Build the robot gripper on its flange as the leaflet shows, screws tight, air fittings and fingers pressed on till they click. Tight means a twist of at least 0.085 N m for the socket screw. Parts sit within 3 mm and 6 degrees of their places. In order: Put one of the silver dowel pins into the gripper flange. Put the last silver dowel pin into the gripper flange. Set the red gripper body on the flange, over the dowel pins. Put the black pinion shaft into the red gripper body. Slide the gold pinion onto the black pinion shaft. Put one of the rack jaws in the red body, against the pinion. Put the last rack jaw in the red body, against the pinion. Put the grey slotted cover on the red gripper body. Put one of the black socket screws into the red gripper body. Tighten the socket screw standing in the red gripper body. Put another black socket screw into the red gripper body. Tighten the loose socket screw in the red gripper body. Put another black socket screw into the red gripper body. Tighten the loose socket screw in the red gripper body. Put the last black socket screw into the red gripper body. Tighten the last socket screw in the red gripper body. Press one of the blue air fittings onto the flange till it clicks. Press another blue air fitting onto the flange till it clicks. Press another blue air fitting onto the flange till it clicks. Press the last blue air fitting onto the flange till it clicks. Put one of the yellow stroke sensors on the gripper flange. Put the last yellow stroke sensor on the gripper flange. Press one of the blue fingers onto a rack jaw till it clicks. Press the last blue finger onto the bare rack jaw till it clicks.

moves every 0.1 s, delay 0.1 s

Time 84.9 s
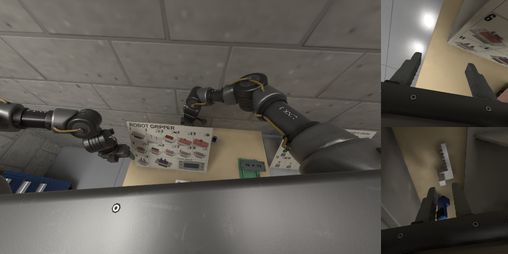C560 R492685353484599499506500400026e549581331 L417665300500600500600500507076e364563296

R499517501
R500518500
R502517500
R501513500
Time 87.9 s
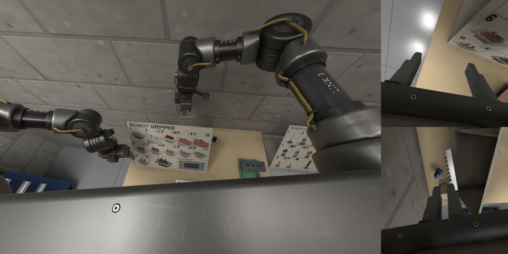C560 R491627348488599500508501400011e557539337 L417665300501600500600499507076e365564296

R500473497e499474496
R500485498499500500500e500488498
R500493499
hold
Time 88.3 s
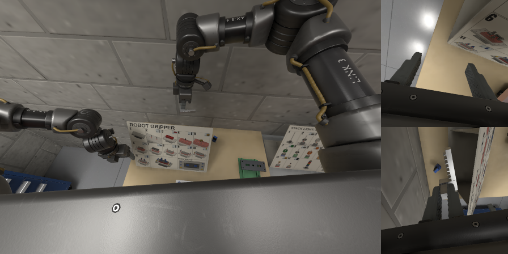C560 R491618347488599499508500400011e557532335 L417665300501600500600499507076e365563296

hold
hold
hold
B493500500
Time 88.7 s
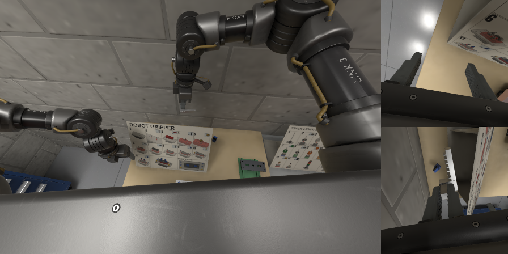C560 R491618347488599499508500400011e557532335 L417665300501600500600499507076e365563296

B481500500
B467500500
B455500500
R501496492 B446500500
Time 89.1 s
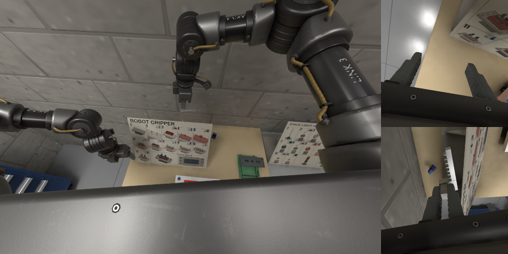C560 R491618346488599498508499400011e557532333 L417665299501600499600499507076e365563294

B439500500
B436500500
B435500500
B440500500
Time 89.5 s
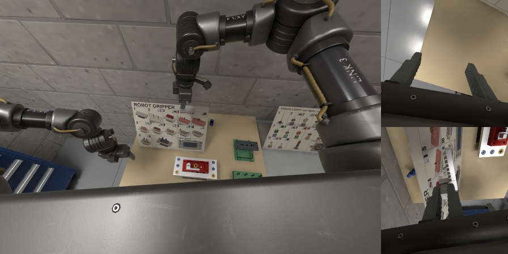C560 R491618347488599499508500400011e557532339 L417665300501600500600499507076e364563300

B446500500
B455500500
B467500499
B479500499
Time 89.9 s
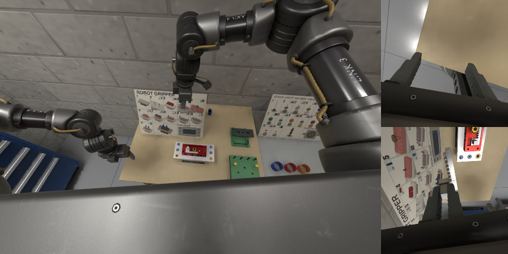C559 R491617347488599499508500400011e557532339 L417665300500600501600499507076e364564299

hold
hold
hold
hold
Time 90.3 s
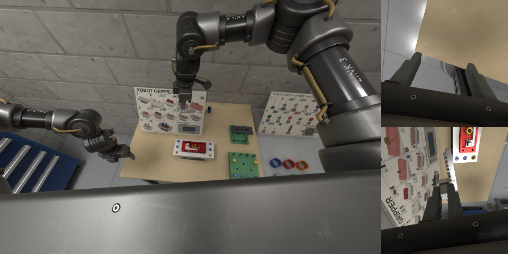C560 R491618346488599499508500400011e557532335 L417665299501600500600499507076e365563295

hold
hold
hold
hold
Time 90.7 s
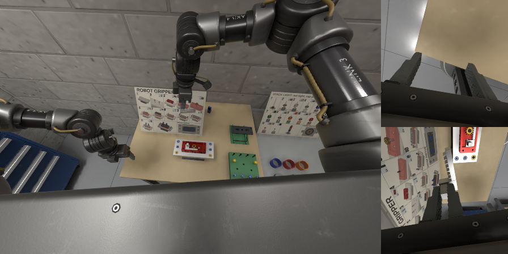C559 R491617347488599499508500400011e557532336 L417665300501600500600499507076e364563297

hold
hold
hold
R502502497501495500500
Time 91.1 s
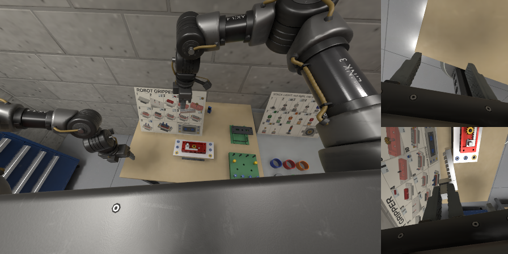C560 R491618347488599499508500400011e557532335 L417665300501600500600499507076e365563296

R504506495501488499500
R507513493502477498500
R509518490503467498500
R511522488504461498500
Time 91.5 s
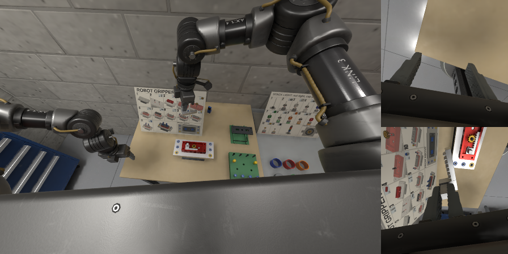C560 R494622344490600498536502407011e557533335 L417665300501600500600499507076e365563296

R512523487504459497500
R512523486503458497500e496502500
R512523486502457497500e495502500
R512522487502458497500e495503500
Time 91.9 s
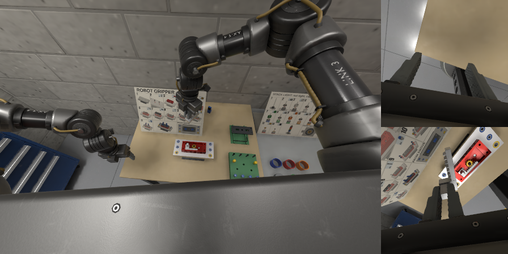C560 R498632339495600499581503441011e556535336 L417665300501600500600499507076e364563296

R512523487502458497500e494505500
R512523486501458497500e493505500
R512523486501457497500e492506500
R512522486500458497500e492507500
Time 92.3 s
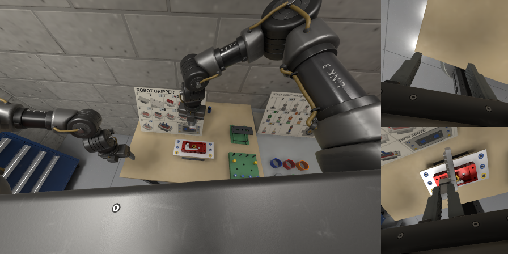C560 R503641334500600499600500496011e554537336 L417665300501600500600499507076e364563296

R512523487500458497500e492508500
R512523487499457497500e489508499
R512523487498457497500e492510500
R512523486498458497500e496517501
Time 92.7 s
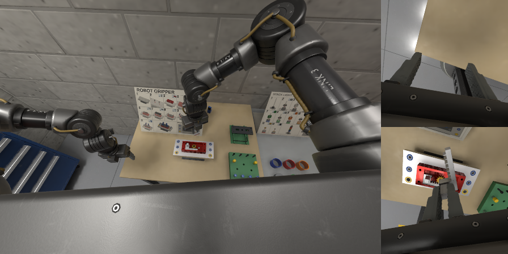C560 R507649330504600499589497545011e551539336 L417665300501600500600499507076e364563296

R512523486498457497500e501527502
R512523487497458497500e502528502
R512522488496459497500e504529501 Le500500500
R511521489497463497500e502524500
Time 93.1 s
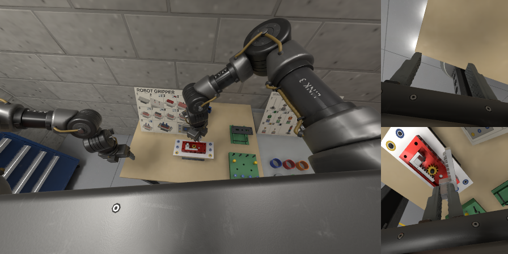C560 R512660324509600499544497590011e551551336 L417665300501600500600499507076e364563296

R509516490497468498500e500521499
R506512492498477498500e500516499
R504507495499486499500e502513499
R502504497499494500500
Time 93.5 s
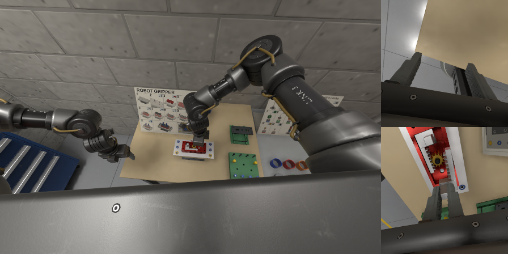C560 R515665320512599499511499599011e551558336 L417665300501600500600499507076e365564296

R501500500
hold
hold
hold
R499503500500499500500
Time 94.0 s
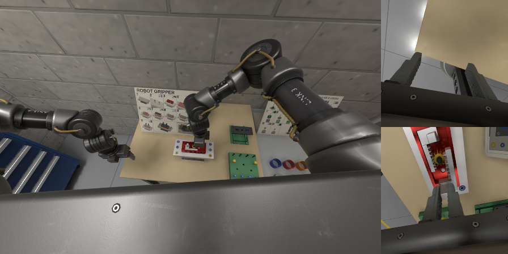C560 R515666320512599499510500600011e552559336 L417666300500600500600500507076e365564296

R498508500501498500500
R498511500
R498511500500499500500
R499509500
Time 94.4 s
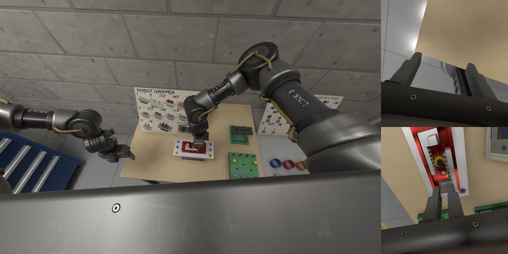C560 R514669321512599500508499600011e551562335 L417666300501600500600499507076e365564296

R500506500
R501503500
R502500501
hold
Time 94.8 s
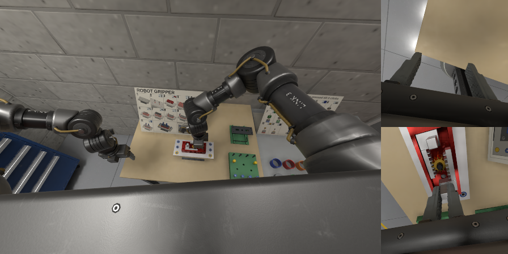C560 R514671321512599499508500600011e551564335 L417666300501600500600499507076e365564296

R501501501
R500501501
R500502501
hold
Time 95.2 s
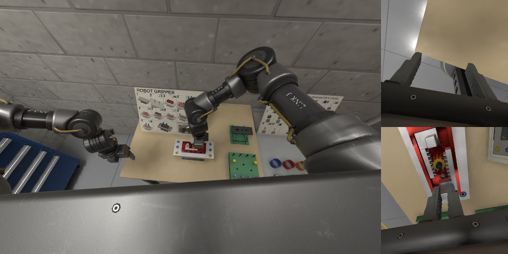C560 R515672321512599499508500600011e551564335 L417666300501600500600499507076e365564296

hold
hold
R500503500
R500507500e502510499
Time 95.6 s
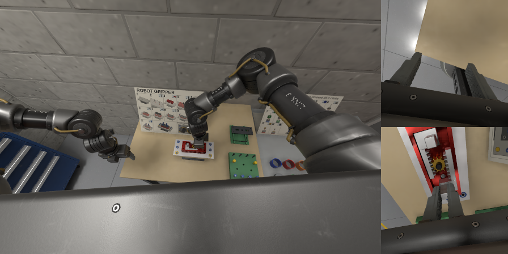C560 R515672321512599499508500600011e551564335 L417666300501600500600499507076e365564296

R500509499e503516498
R500507499e504515498
hold
hold
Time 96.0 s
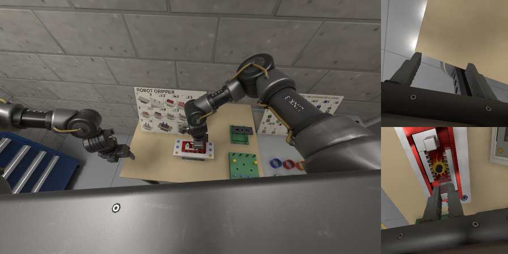C560 R515675321512599499508500600011e552569335 L417665300501600500600499507076e364563296

hold
R501502500500500500540
R501502500500500500540
R501502500500500500540
R501502500500500500540
R501502500500500500540
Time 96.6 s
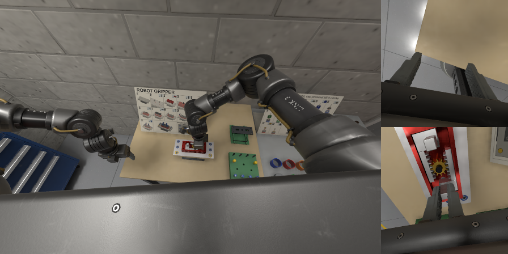C560 R515675321512599499508500600011e552569335 L417665300501600500600499507076e365563296

R501502500500500500540
R500501499500500500540
R500500499500500500534
hold
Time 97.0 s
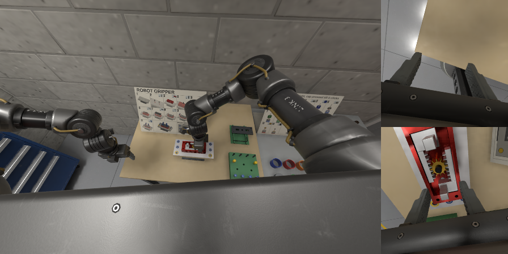C560 R515675321512599499508500600064e552569335 L417665300501600500600499507076e364563296

hold
hold
hold
R500495500
R500487500
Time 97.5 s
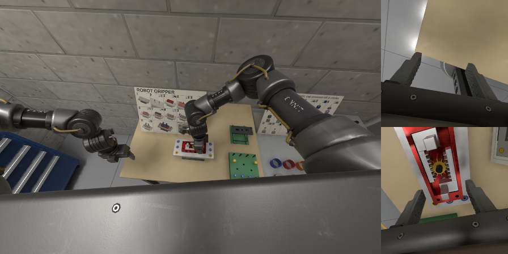C560 R515675321512599499508500600069e552569335 L417665300501600500600499507076e364563296

R500478500
R501472500
R508477504
R521490511500500501500
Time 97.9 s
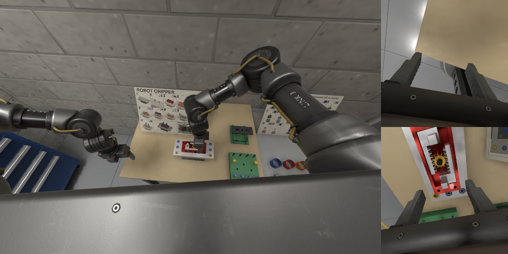C560 R516666321512599499508500600069e555562336 L417665300501600500600499507076e365563296

R536503518500500502500
R549511525500500503500
R557515529
R558516530500500503500
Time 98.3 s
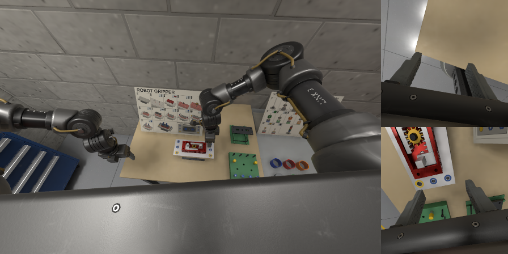C560 R532669330509600499508500600069e573561336 L417665300501600500600499507076e364563296

R558516529501500503500e561510488
R557515529501500503500e558510485
R557516529501500503500e553513482
R558515530e549512480
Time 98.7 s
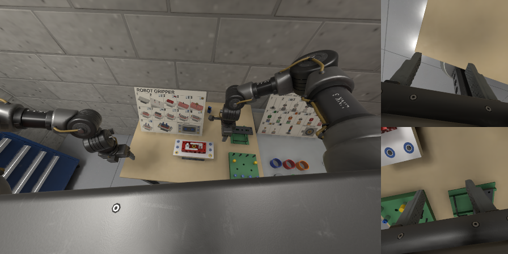C560 R555675342505600500508500600069e596565331 L417665300501600500600499507076e365563296

R557516529500501503500
R557515529500501503500
R553514527501500503500
R547512524e518509488
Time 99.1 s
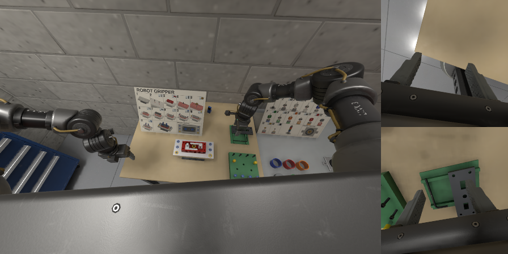C560 R577681353502600500508500600069e609568324 L417665300501600500600499507076e364563296

R536509518501500501500e513511490
R524507512500500501500
R513504507
R505501503
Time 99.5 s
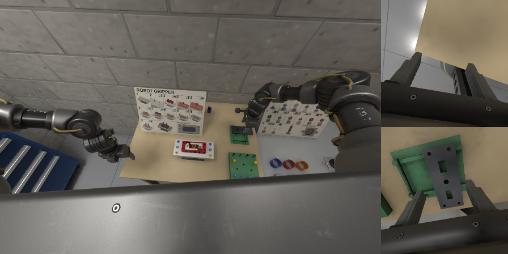C560 R588684359500600500508500600069e613572322 L417665300500600500600500507076e364564296

hold
hold
hold
R500507500
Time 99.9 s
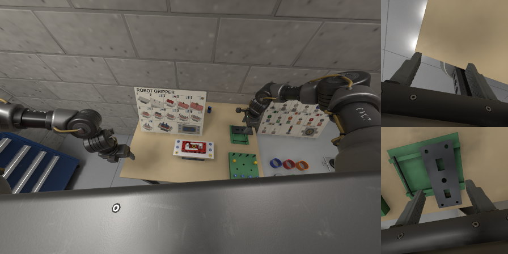C560 R589684359500600500508500600069e613572322 L417665300501600500600499507076e365563296

R500514500
R499523499500501500500
R500527500
R500524499
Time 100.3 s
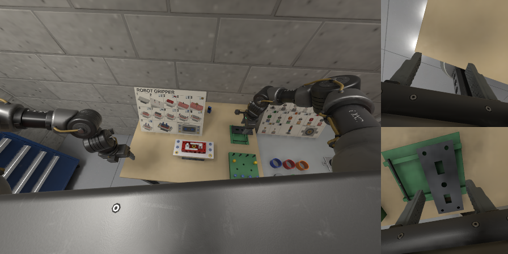C560 R589690359500600500509500600069e611575322 L417665300501600500600499507076e364563296

R500516500
R500507500
hold
hold
